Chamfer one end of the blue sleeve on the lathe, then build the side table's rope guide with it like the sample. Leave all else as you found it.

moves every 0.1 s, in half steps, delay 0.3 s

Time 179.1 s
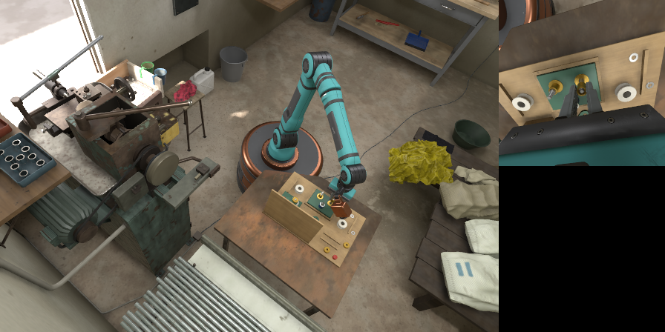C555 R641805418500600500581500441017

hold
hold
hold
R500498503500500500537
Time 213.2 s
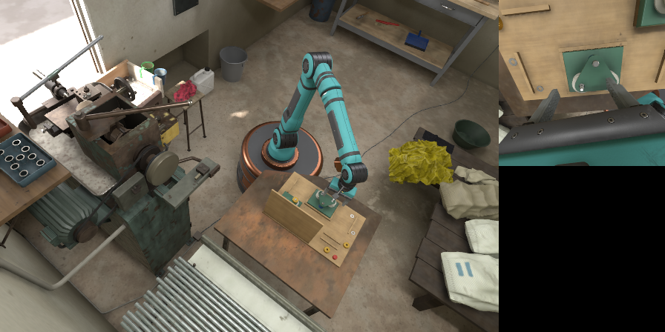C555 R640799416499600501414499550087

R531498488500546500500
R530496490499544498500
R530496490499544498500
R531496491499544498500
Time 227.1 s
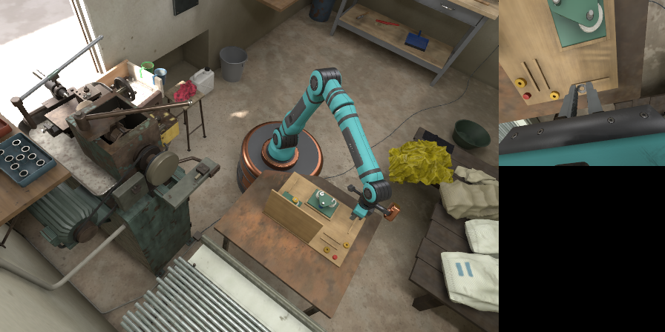C555 R655795396500600500559500581017

R467512548
R484508525
hold
hold
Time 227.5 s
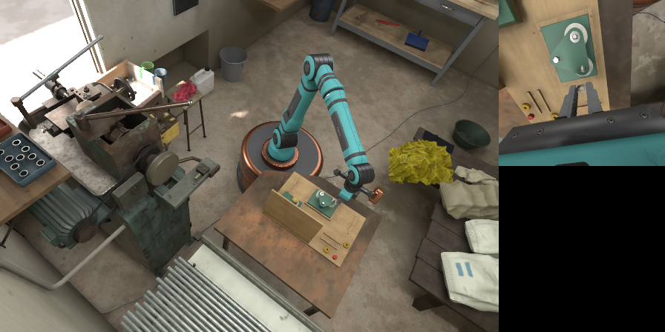C555 R644796414500600500559500581017

hold
hold
hold
hold
hold
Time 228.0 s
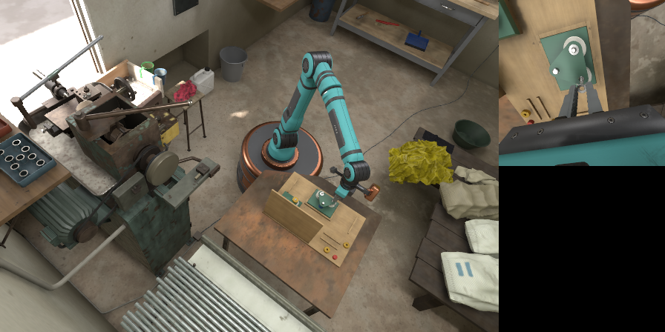C555 R642797417500600500559500581017

R495508506
R492520509
R492524509
R496520505
R500510503
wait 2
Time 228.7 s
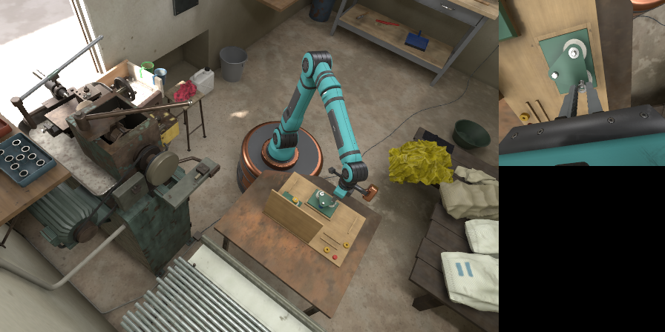C555 R641800418500600500559500581017

hold
R500504503
R500512503
R500516503
R500516503
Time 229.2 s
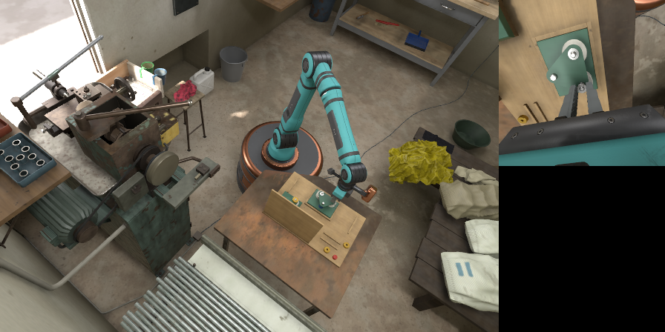C555 R641802418500600500559500581017

hold
hold
hold
R500498500500500500521
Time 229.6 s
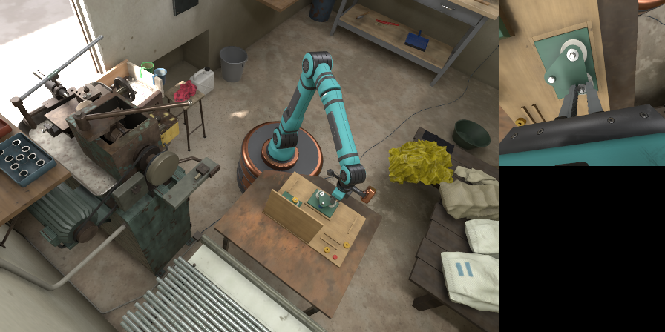C555 R641805418500600500559500581017

hold
hold
R500498503
R500494503
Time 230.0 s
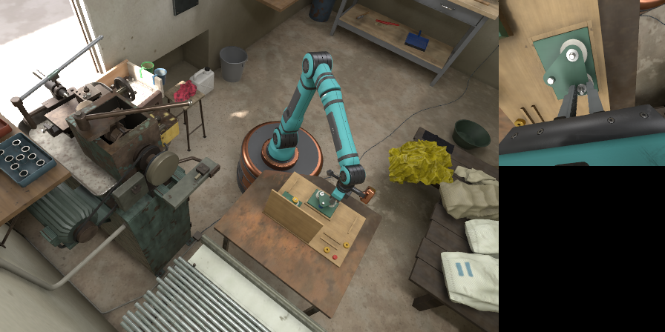C555 R641805418500600500559500581030

R500476503499496498500
R498454501499490498500
R496432488500480500500
R492424470500470500500
R489440443500462500500
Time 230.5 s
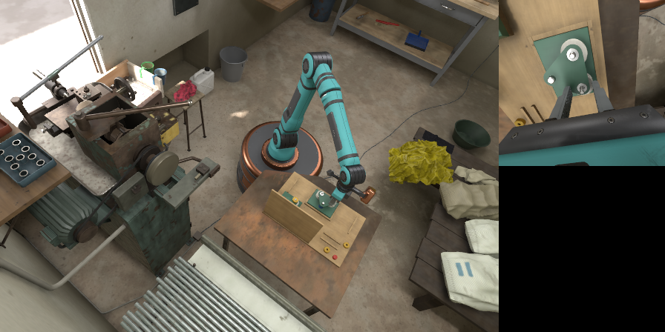C555 R641804418500600500558500581038

R484464424500458500500
R481486413500458500500
R479496407500458500500
R479498407498458501500
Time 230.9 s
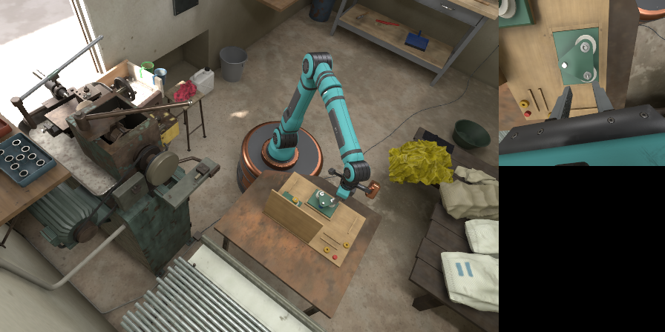C555 R640793413501600500544500590038

R480498405498458501500
R481498406498456501500
R481496406500456500500
R479498407500458500500
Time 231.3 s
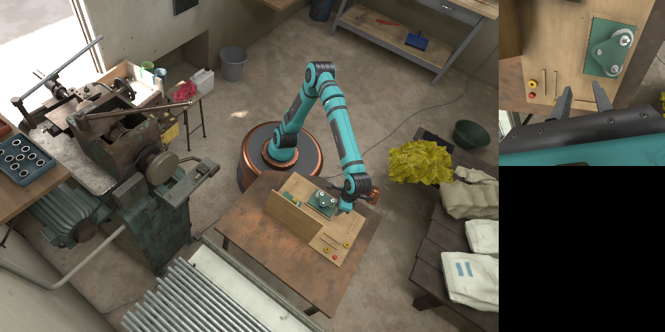C555 R636791396501600500519500598038

R481498406500458500500
R482508408498458501500
R481520413498458501500
R484552434498466501500
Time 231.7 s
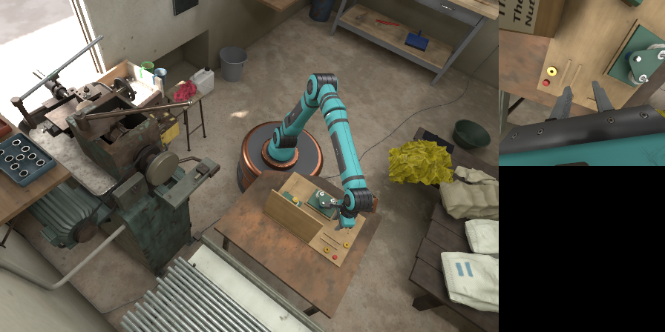C555 R633791379501600501492499600038

R490580457500474500500
R495586481500484500500
R499572496500490500500
R500540500
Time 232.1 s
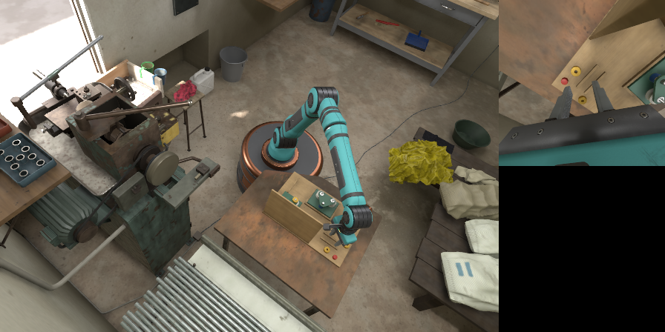C555 R629795363500600501467500594038

R500516503497498500500
hold
hold
R500498503500500500500
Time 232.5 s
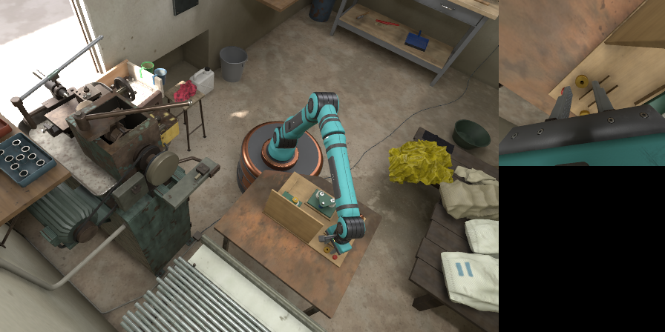C555 R629809361500600501460499591038

hold
hold
hold
hold
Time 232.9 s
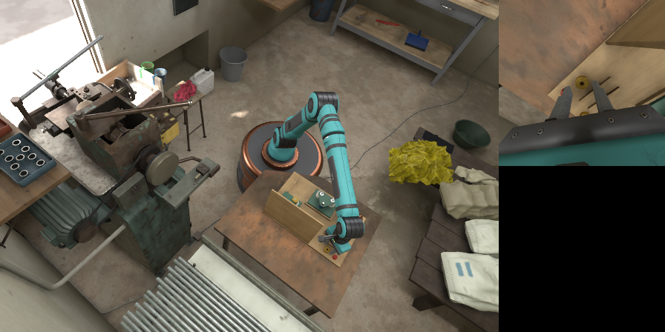C555 R629809361500600500459500591038

hold
R500510503
R500522503
R500532503
R500530503
R500518503
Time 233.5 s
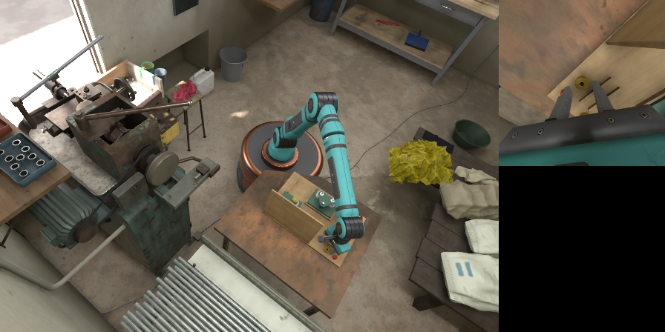C555 R629811361500600500459500591038

R500506503
hold
hold
R500496503500500500462
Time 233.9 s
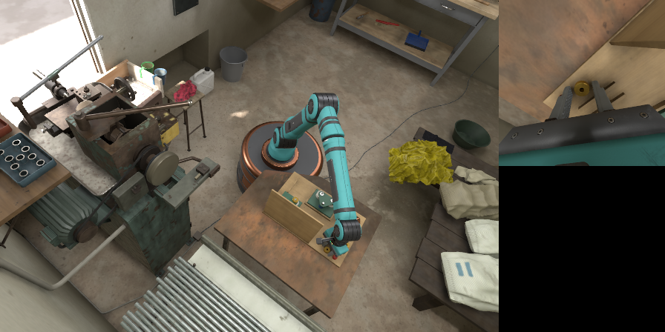C555 R629816361500600500459500591038

hold
hold
hold
R500494503
R500474503
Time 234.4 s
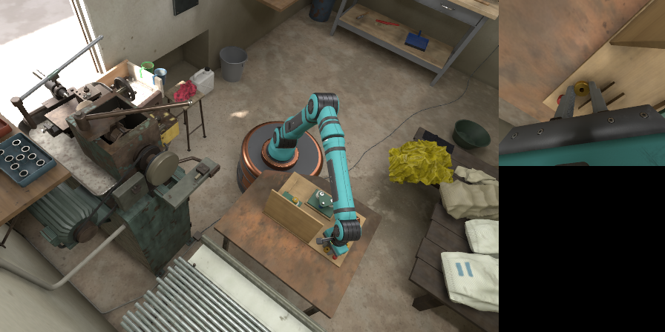C555 R629816361500600500459500591027

R500448503
R501414504
R503394510
R509398538
R515416569
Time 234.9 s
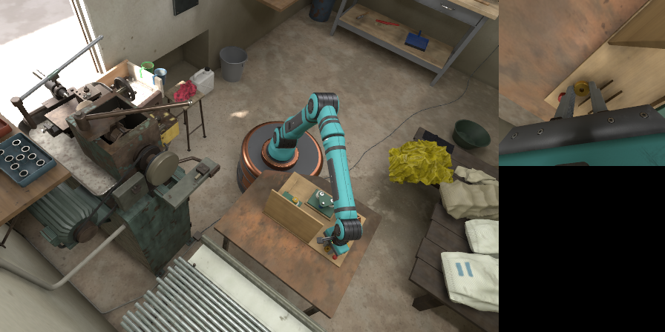C555 R629813361500600500459500591027

R523446601
R526474619
R528492625
R526496626
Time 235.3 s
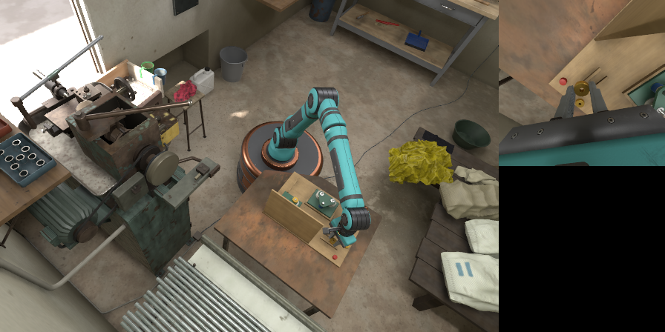C555 R631794368500600500459500591027

R529496626
R528496628
R529498626
R527498620
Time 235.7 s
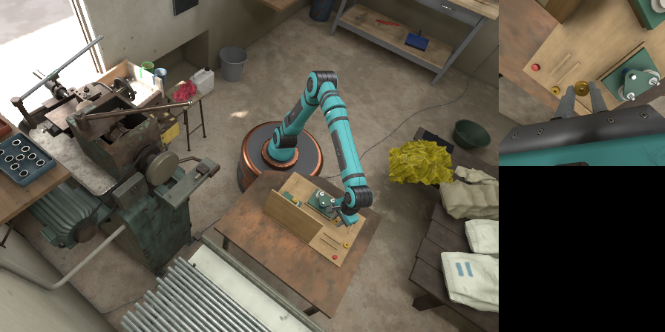C555 R635793387500600500459500591027

R522504597
R514510570
R508510540
hold
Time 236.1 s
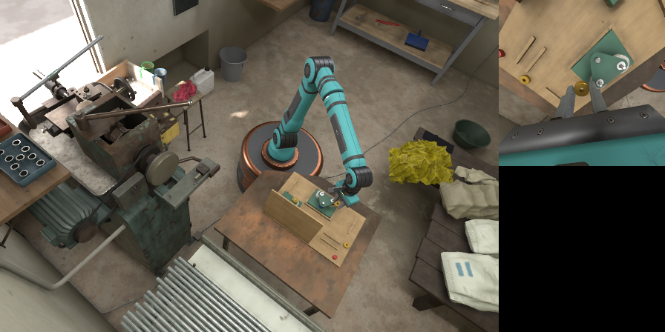C555 R640793409500600500459500591027

hold
R500498503
hold
hold
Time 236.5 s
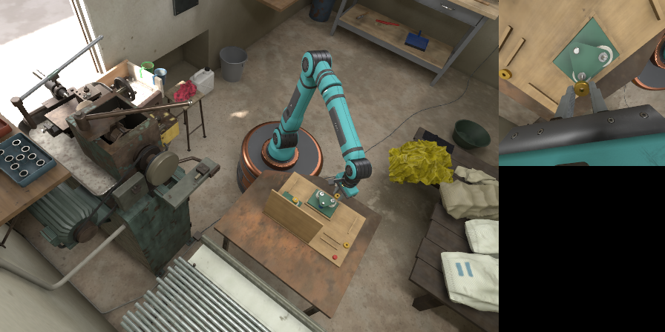C555 R642795418500600500459500591027

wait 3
R492512499
R486528498
R488534497
R494526502
R500512503
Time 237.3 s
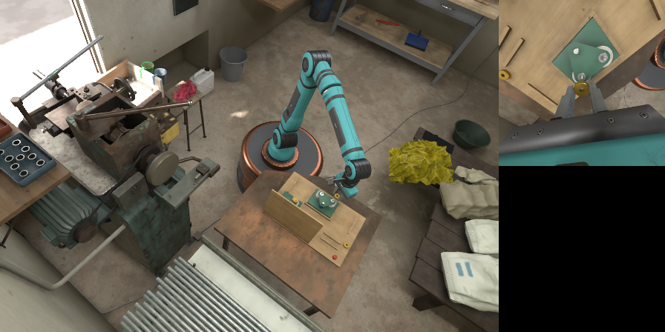C555 R642796418500600500459500591027

hold
hold
hold
R500506503
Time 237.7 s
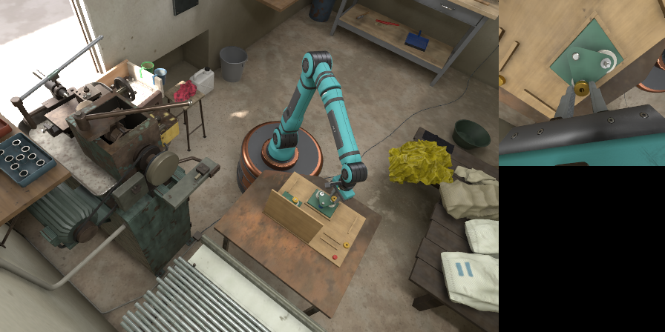C555 R641801418500600500459500591027

R500512503
R500512503
hold
hold
R500500503500544500500
